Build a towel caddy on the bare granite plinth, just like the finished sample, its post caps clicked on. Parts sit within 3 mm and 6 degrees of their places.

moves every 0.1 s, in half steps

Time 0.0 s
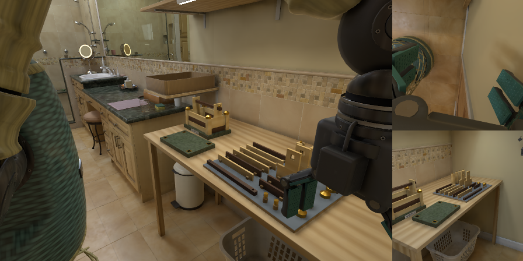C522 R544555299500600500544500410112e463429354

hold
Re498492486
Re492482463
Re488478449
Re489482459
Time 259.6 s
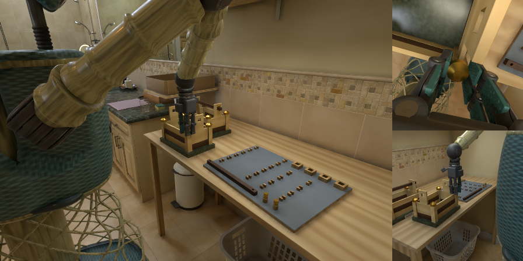C522 R489590483500600499563499422032e511470383

hold
hold
R498498501
R498486501
R500470500
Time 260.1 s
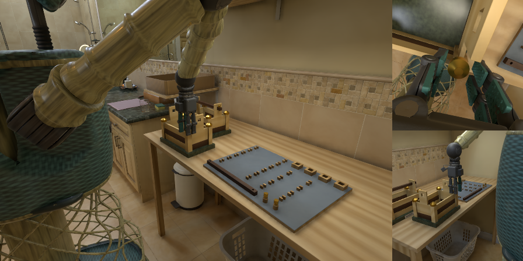C522 R489589483500600499563500422042e511469382

R500450500e489482478
R502436499e486480471
R510428491500496500500e484480457
R517428480500488500500e486488444
R526440469500478500500e494502435
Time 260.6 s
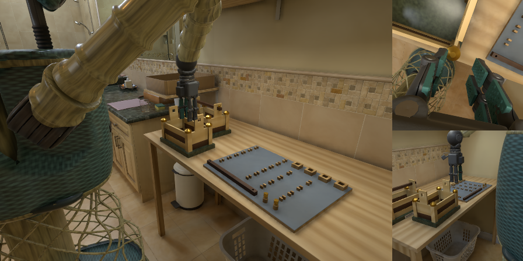C522 R492571480500600500568500426042e507465372

R531466460500468500500
R535488459500462500500
R533500460500462500500
R533508460500462500500e512536448
R533512458500462500500e511538450
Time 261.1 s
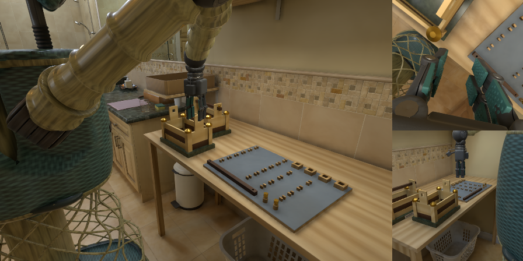C522 R501569469500600500589500454042e508471356

R533516458500462500500e510538453
R531520460499464498500e509538455
R533524460499462498500
R533526460500462500500
R533530460498462501500
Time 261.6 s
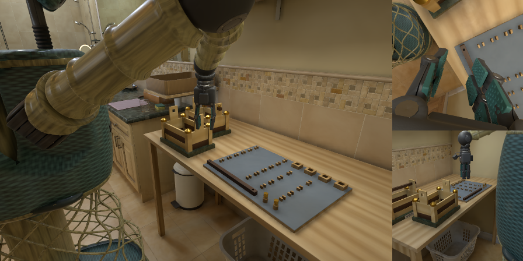C522 R510575457499600500599501488042e510482342

R533530460499464498500e504538461
R533534460499464498500e504542461
R533536460500462500500e502540461
R533538460500462500500e500540462
R533542460499462498500e500540462
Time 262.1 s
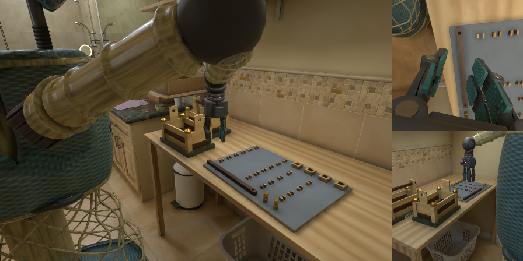C522 R520585446500600499597501523042e511493331

R531544460499464498500e499538465
R531546460500464500500e498538467
R533552460500464500500e498540467
R533558460499466498500e499540471
R529560465499478498500e500534479
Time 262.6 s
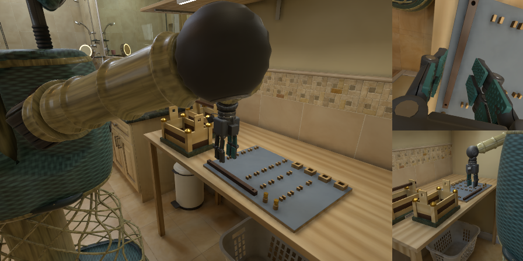C522 R529599435500600499585501553042e511504322

R521558474500490500500e501532485
R512546486e504524492
R504534494e506518498
R500516500e504504505
R498506501e501500502
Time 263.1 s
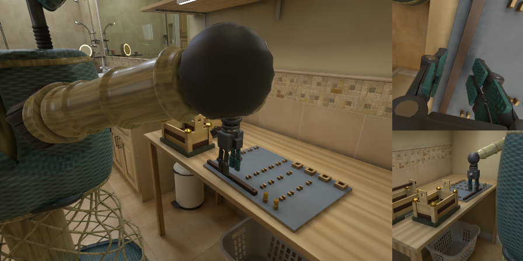C522 R531609432500600499583501555042e512509320

hold
hold
R500514500
R501528502
R501532502
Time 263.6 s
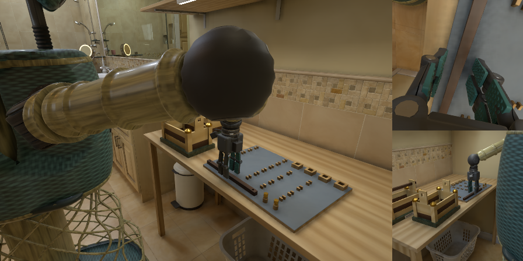C522 R531613432500600499583501555042e512510321

R500526500
R498514501
R498504501e502508499
hold
hold
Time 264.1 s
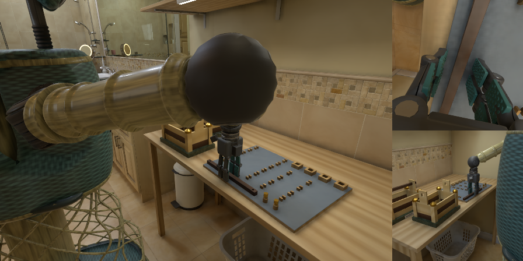C522 R531616432500600499583501555042e513512322

R500500500500500500460
R500500500500500500460
R498498501500500500460
hold
R501500502
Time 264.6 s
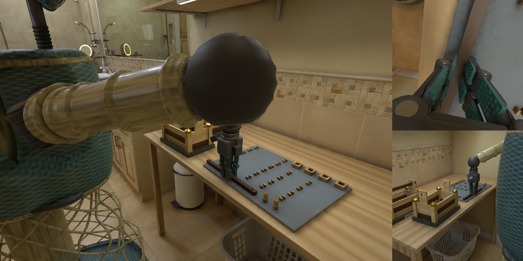C522 R531616432500600499583501555015e513512322

R501500502
R500496500
R498484501
R498466501
R500442500e486478490
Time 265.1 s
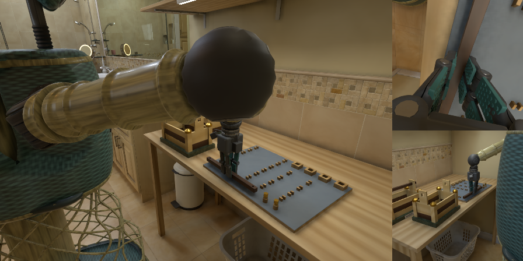C522 R531611432500600499583501555015e512510321

R501422502e483472487
R499408504e482464489
R496400508e481458494
R489398518497500499500e487458504
R483402531
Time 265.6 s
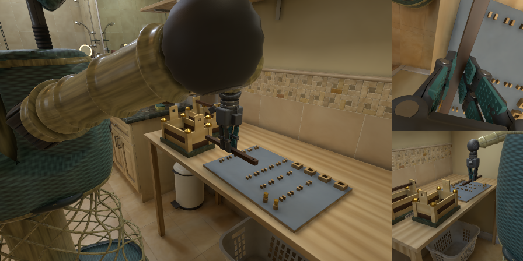C522 R529585434501600499584500555015e507501319

R475412546497498499500
R469420560497496499500
R464434571495498497500e512448570
R460446578495498497500e516452581
R456458584495496497500e516454589
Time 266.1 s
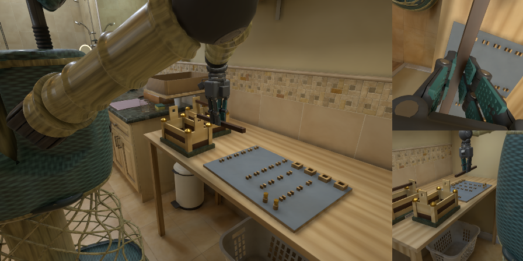C522 R520566452503600495582500557015e509486334

R453466589495496497500e514454594
R451474589497496497500e511458599
R452482591497496497500e510462602
R452488591497498497500e507468607
R452494593497498497500e504474610
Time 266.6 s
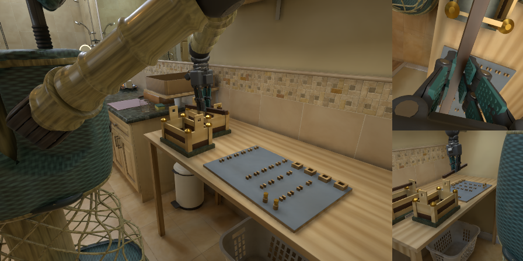C522 R507561477506599491580500559015e512475362

R452500591497496497500e500478609
R451504594497496497500e497480614
R453510589497496497500e494488611
R456516584497496497500e492494606
R462522571497498497500e494502590
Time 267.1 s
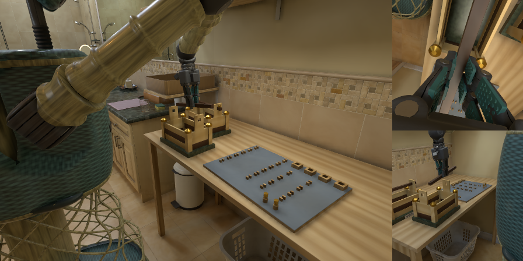C522 R495563501510599487578501562015e511470393

R470524556
R482528535
R490532516
R497532505
R500526500e508514506
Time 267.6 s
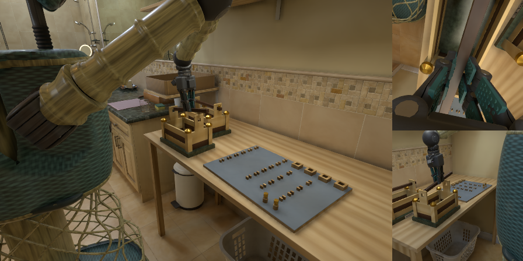C522 R491571508510599487578500562015e511472405

R500516500e507512502
hold
hold
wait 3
R499500498
hold
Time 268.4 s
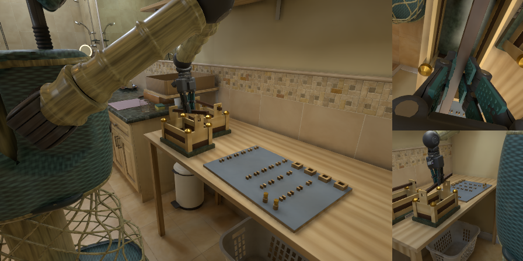C522 R491573508510599487578500562015e512474405

hold
hold
R499502503
R495504504
R494504506
R494502508
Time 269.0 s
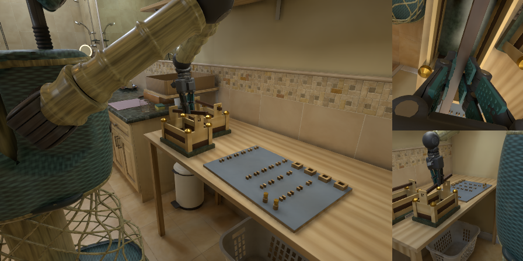C522 R490574509510599487578500562015e512474406

R494500508
R494500506
R492500507
R492500509
R492500509
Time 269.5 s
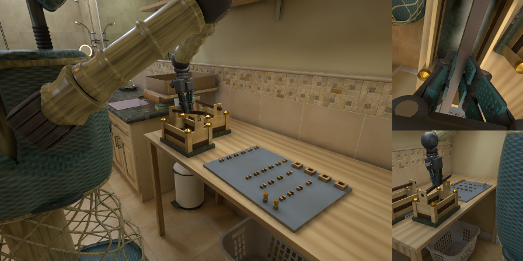C522 R489574511510599487578500562015e511473409

R494500508
R494500508
R494500508
R492500509
R492502509e503506510
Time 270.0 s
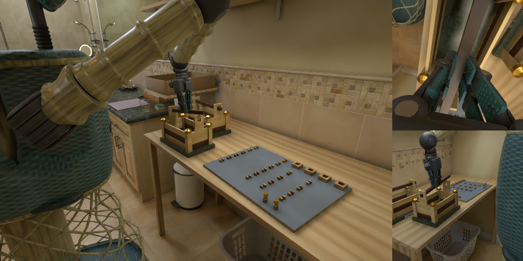C522 R487574513510599487578500562015e510473411

R492502509
R494502508
R492500509
R492500509
R492500509
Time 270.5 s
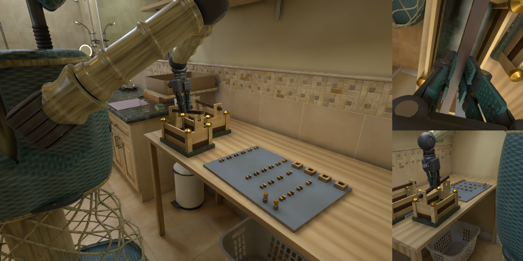C522 R485575515510599487578500562015e510474414

R492502509
R492502509
R494502508
R494500508
R492500509
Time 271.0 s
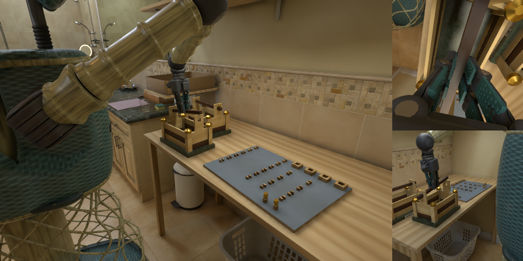C522 R483575518510599487578500562015e509474417

R492500509
R492502509
R494502508
R494500508e502506508
R492500509
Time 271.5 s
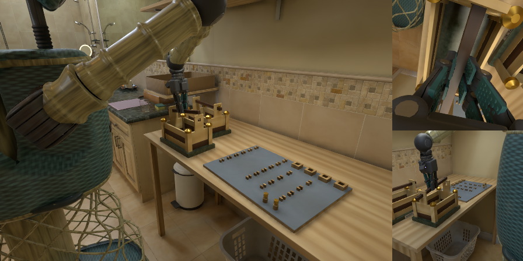C522 R482576520510599487578500562015e509474420

R492502509
R492502507
R492502507
R494502508
R496502506503500503500
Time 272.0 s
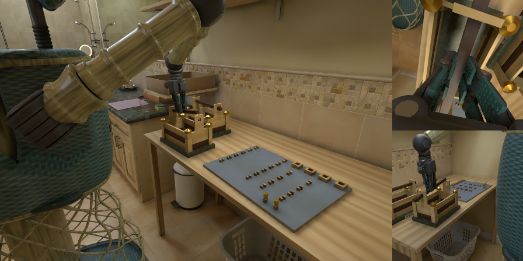C522 R480576522510599487578500562015e508475422

R497504503506500504500
R498506501508500506500
R500506500509500508500
R500506500506500506500
R500504500506500506500
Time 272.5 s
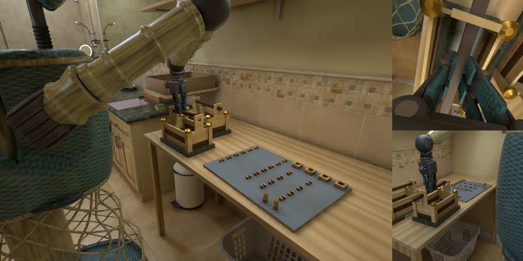C522 R479578522505600493578501562015e511477419

R500504500506500506500
R502506499508500506500e517520480
R499506498508500506500
R499504498506500504500
hold
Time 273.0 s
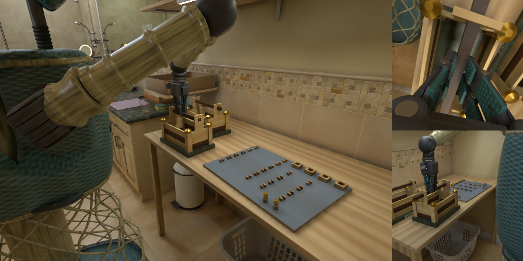C522 R480579522500600499578501562015e515481414

hold
hold
hold
hold
R501500497
R504500494
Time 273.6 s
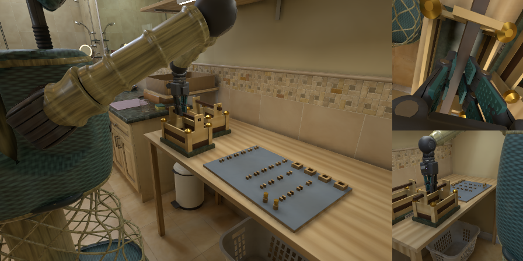C522 R480579522500600499578501562015e515481413

R506498492
R506498492
R506500492
R508500491
R508500491
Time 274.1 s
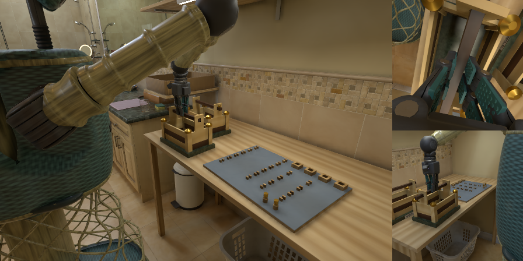C522 R482579519500600499578500562015e515481411

R508498491
R508498491
R506500492
R506500492
R508500491e505506490
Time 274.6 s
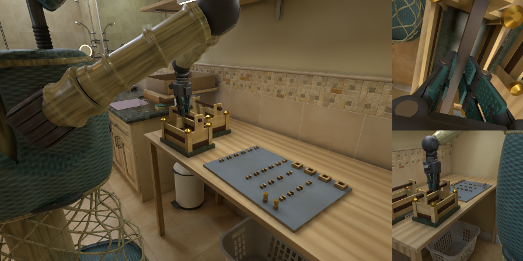C522 R484579517500600499578500562015e516481408

R508500491e507510489
R508500491e503504491
R506498492
R504498492
hold
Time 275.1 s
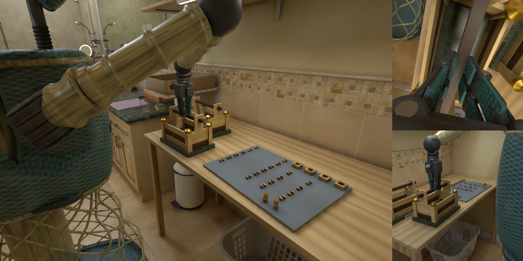C522 R485579515500600499578500562015e517482405

R502500499
hold
hold
R500500500500500500517
hold
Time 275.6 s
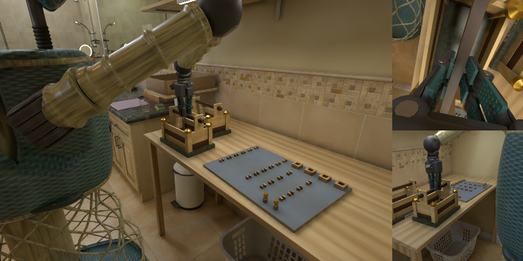C522 R486579515500600499578501562020e517482405

hold
hold
R498494501
R498480501
R503466497
